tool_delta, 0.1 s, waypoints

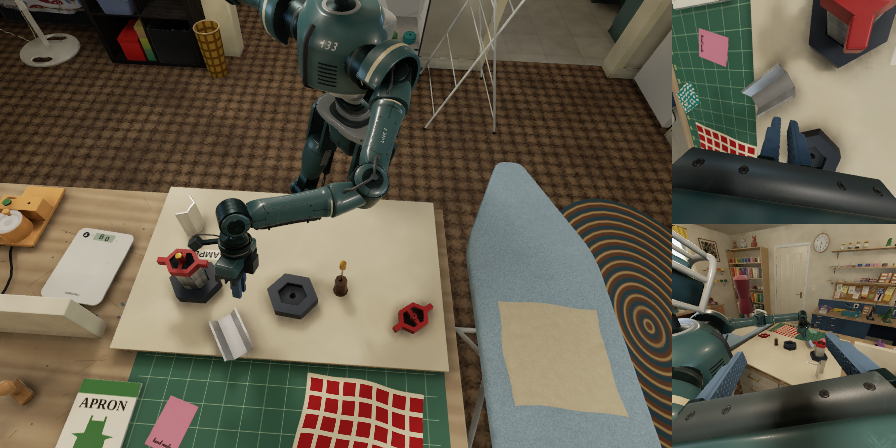R -343 465 1056, 42 12 -90, -87 -24 -43, 110. L -210 829 357, -8 94 -33, 24 34 91, 11. Base. Camera 980, 1 84 55, 100 -2 0

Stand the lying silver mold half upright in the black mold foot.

R499500500 L495499499504497510500 B499500500
